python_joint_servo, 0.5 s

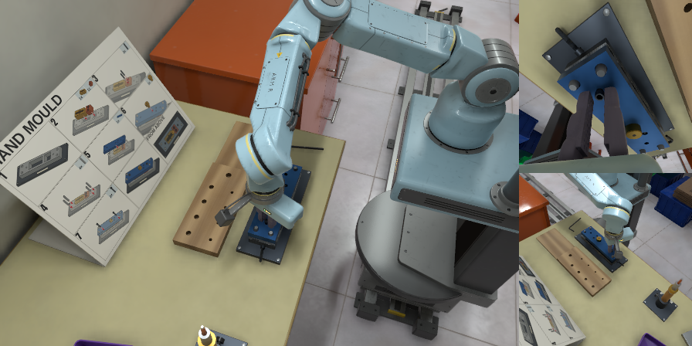R joints -11 68 71 92 138 -85 51, 429 425 807, -1 0 -100, 93 -36 -1, 14. Torso joints 429. Camera 289 852 1520, 21 -58 -79, -95 -33 -1
arm.servo_j([-0.196, 1.179, 1.243, 1.600, 2.415, -1.490, 0.890])
arm.gripper.move(0.014)
torso.move(0.429)

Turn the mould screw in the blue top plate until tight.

arm.servo_j([-0.177, 1.323, 1.429, 1.580, 2.354, -1.722, 0.028])
torso.move(0.428)
